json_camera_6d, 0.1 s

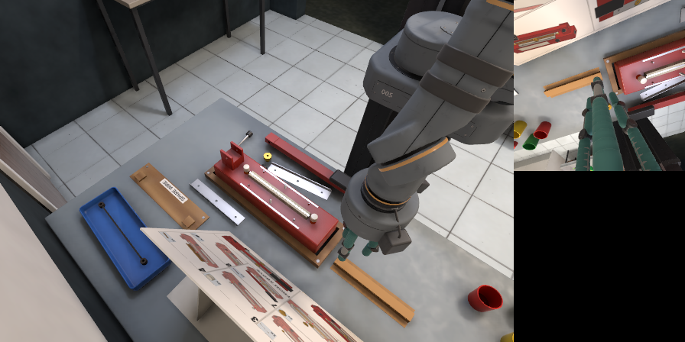R 189 148 592, 4 58 81, -95 -24 22, 42. Base. Camera 665, -3 -59 -80
{"arm": {"position": [0.189, 0.148, 0.592], "rotation": [-0.321, 0.775, -0.545, -0.946, -0.241, 0.215], "gripper": 0.042}, "base": [0.000, 0.000, 0.000]}

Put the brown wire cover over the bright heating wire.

{"arm": {"position": [0.221, 0.183, 0.590], "rotation": [-0.260, 0.787, -0.559, -0.965, -0.191, 0.181], "gripper": 0.042}, "base": [0.000, 0.000, 0.000]}
